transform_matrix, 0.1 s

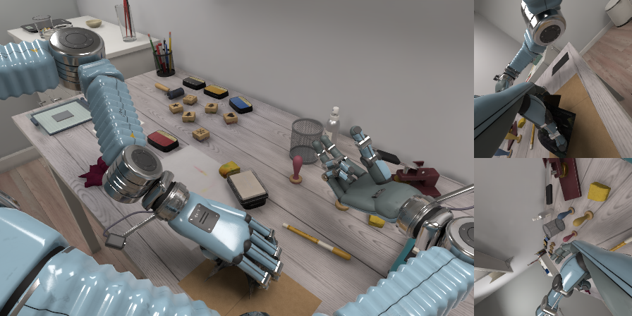R 566 -371 963, 7 72 69, 52 56 -64, 108, tips 16 23 126, 26 155 127, 7 155 127, -9 63 72, -20 61 63. L 355 -304 789, 26 5 -96, -16 99 1, 77, tips 16 -40 127, 25 -131 128, 6 -136 127, -11 -128 122, -27 -131 106. Camera 99 -498 1268, 64 48 -60, 58 -81 -3
right matrix: 0.854 0.516 0.070 0.566 -0.400 0.564 0.722 -0.371 0.333 -0.645 0.688 0.963; gripper: 0.108; thumb: 0.016 0.023 0.126; index: 0.026 0.155 0.127; middle: 0.007 0.155 0.127; ring: -0.009 0.063 0.072; little: -0.020 0.061 0.063
left matrix: -0.953 -0.158 0.258 0.355 -0.150 0.987 0.049 -0.304 -0.263 0.008 -0.965 0.789; gripper: 0.077; thumb: 0.016 -0.040 0.127; index: 0.025 -0.131 0.128; middle: 0.006 -0.136 0.127; ring: -0.011 -0.128 0.122; little: -0.027 -0.131 0.106

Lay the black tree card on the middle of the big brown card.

right thumb: 0.017 0.023 0.126; index: 0.026 0.154 0.127; middle: 0.007 0.156 0.127; ring: -0.010 0.063 0.072
left matrix: -0.965 -0.053 0.256 0.347 -0.051 0.999 0.016 -0.327 -0.257 0.002 -0.966 0.785; gripper: 0.076; thumb: 0.016 -0.039 0.127; index: 0.025 -0.130 0.128
